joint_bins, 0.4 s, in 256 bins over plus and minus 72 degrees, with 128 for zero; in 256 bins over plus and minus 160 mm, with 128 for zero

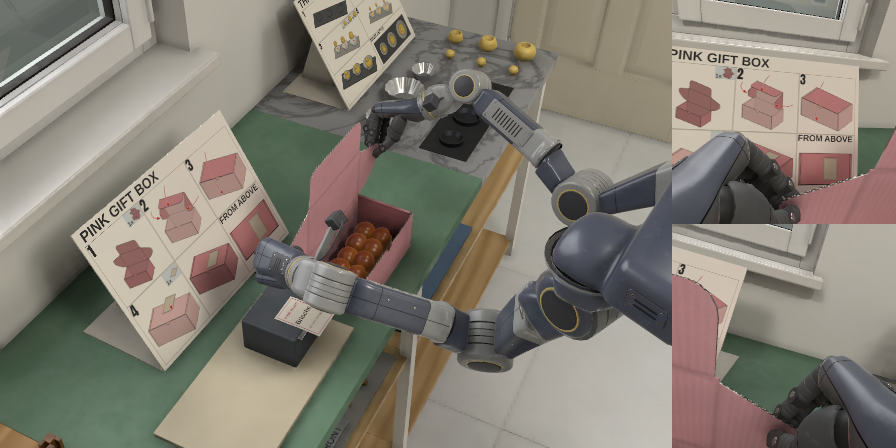R joints -16 58 14 50 20 -61 -9, 716 22 172, 9 46 -88, 94 27 23, 0, tips 15 37 124, 21 49 125, 4 50 125, -13 48 122, -28 49 109. L joints -2 34 48 95 25 -80 0, 582 342 171, 48 -55 -69, -83 -53 -15, 0, tips 15 -38 124, 21 -50 125, 3 -50 126, -12 -47 122, -28 -49 109. Torso joints 531. Camera -306 964 1212, 57 -47 -67, -64 -77 0

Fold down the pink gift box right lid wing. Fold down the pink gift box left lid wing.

123 123 126 142 110 121 155 0 128 128 128 128 128 128 128 128 128 128 128 128 128 128 128 114 118 130 144 115 137 149 0 128 128 128 128 128 128 128 128 128 128 128 128 128 128 128 128
